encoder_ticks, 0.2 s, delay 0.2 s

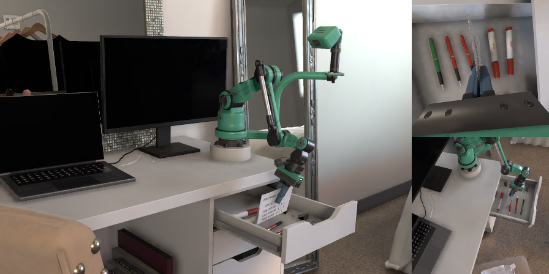R joints -40 61 160 -22 102 -101, 278 145 685, 7 -42 -91, -68 -69 26, 2. Camera 1601 11 1148, -98 -6 -21, -7 100 2
1597,2746,3866,1797,3210,901,2

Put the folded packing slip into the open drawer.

1594,2864,3849,1798,3211,904,0
